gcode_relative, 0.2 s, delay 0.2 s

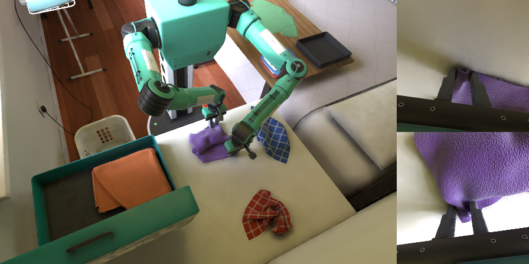R 396 -8 777, 11 -1 -99, -1 -100 1, 24. L 581 2 776, -10 0 -99, -1 -100 0, 26. Base. Camera 1031 -426 1847, -49 25 -84, 43 90 3

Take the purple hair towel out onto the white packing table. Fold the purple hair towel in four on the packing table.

T1 G91 G1 X0.0 Y0.0 Z0.0 A0.0 B0.0 C0.0 S17.0
T2 G91 G1 X0.8 Y0.0 Z0.1 A0.3 B0.0 C0.0 S19.2
